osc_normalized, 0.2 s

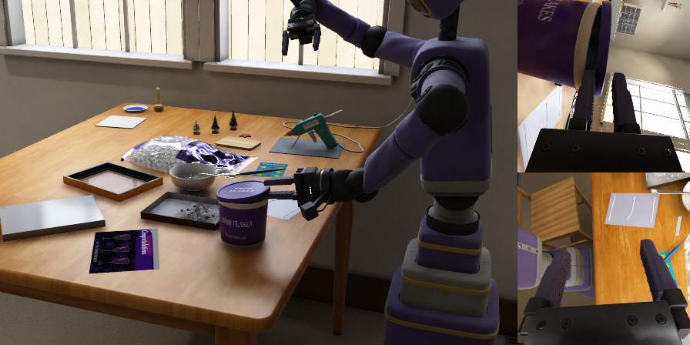R 407 -68 326, -15 81 -57, 97 3 -22, 68. L 345 350 117, 99 3 -17, 17 1 99, 16. Camera -1 1486 580, 29 -89 -34, -95 -32 1

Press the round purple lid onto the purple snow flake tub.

[0.000, 0.000, 0.000, 0.000, 0.000, 0.000, -1.00, -0.020, 0.001, -0.005, 0.000, 0.000, 0.000, 0.31]
